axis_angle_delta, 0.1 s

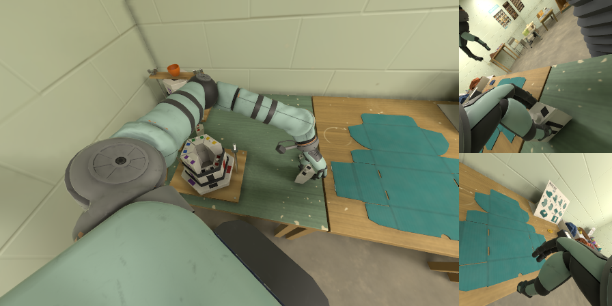R 486 -260 190, 0 0 -100, 94 -35 0, 50, tips 13 8 105, 18 71 105, 4 71 106. L 456 42 52, 0 0 -100, 5 100 0, 32, tips 13 -13 105, 17 -57 106, 4 -59 105. Base. Head 42 50. Camera 123 51 561, 36 43 -82, 66 -74 -10

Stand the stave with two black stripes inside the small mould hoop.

right position: 0.0 0.0 0.0; gripper: 5.1; thumb: 0.0 0.0 0.0; index: 0.0 0.0 0.0; middle: 0.0 0.0 0.0
left position: -0.1 0.1 2.4; rotation: 0.01 0.02 1.00 3.5; gripper: 1.5; thumb: 0.2 -2.7 -0.7; index: 0.0 1.5 -0.5; middle: 0.0 0.8 -0.2
base: 0.0 0.0 0.0
